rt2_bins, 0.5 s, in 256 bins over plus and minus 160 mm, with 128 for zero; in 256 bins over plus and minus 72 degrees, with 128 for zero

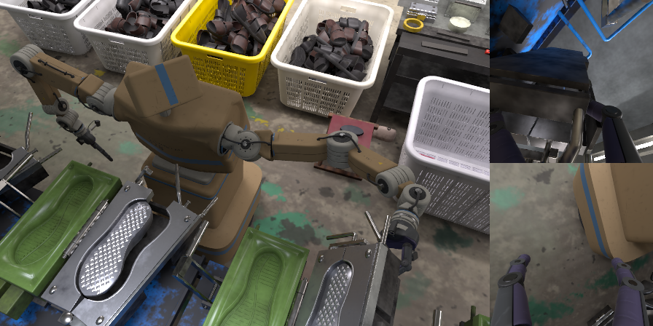R 82 -436 363, -12 29 -95, 35 91 24, 126, tips 0 -74 146, 0 74 147. L 432 732 900, 98 -17 4, 10 75 65, 94, tips 0 5 142, 0 -106 126. Camera 816 571 1694, -56 -23 -80, -39 92 0

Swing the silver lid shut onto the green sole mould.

0 128 128 128 128 128 128 0 128 128 128 128 128 128 128 86 169 164 130 126 100 128 128 128 128 128 128
